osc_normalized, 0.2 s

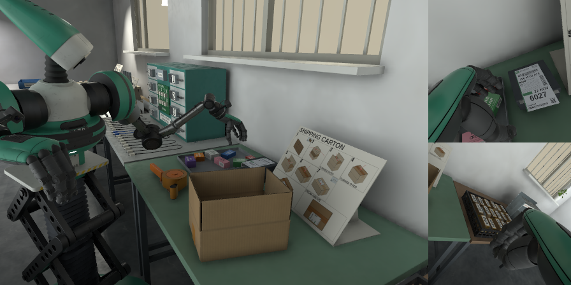R 490 -271 325, 38 18 -91, 82 39 42, 0, tips 13 43 123, 22 50 125, 3 50 126, -13 51 122, -27 53 109. L 391 593 173, 26 -8 -96, -36 -93 -3, 67, tips 15 -6 124, 21 -88 126, 4 -88 125, -13 -89 121, -27 -87 110. Base. Camera 957 -528 574, -50 81 -31, 85 53 1

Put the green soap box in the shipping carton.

[0.000, 0.000, 0.000, 0.000, 0.000, 0.000, 1.00, 0.000, 0.000, 0.000, 0.000, 0.000, 0.000, 0.000, 0.000, 0.000, 0.000, 0.000, 0.000, 0.000, 0.000, 0.000, -0.064, 0.190, -0.097, -0.097, 0.075, 0.352, -0.41, 0.000, 0.000, 0.000, 0.000, 0.000, 0.000, 0.000, 0.000, 0.000, 0.000, 0.000, 0.000, 0.000, 0.000, 0.000, 0.000, 0.000, 0.000]
